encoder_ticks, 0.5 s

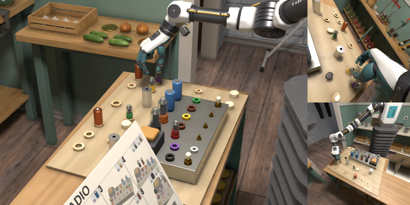R joints 17 51 65 71 -60 -39, 458 -577 103, 0 1 -100, 97 25 0, 27, tips 15 26 125, 24 68 125, 6 68 125, -10 40 66, -21 39 60. Torso joints 458. Base. Camera 483 873 882, -2 -85 -53, -100 2 0
2239,2632,2791,2856,1361,1603,27,15,26,125,24,68,125,6,68,125,-10,40,66,-21,39,60,458,0,0,2048

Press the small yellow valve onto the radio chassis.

2241,2628,2784,2850,1365,1598,27,15,26,125,24,68,125,6,68,125,-10,40,65,-21,39,60,458,0,0,2048
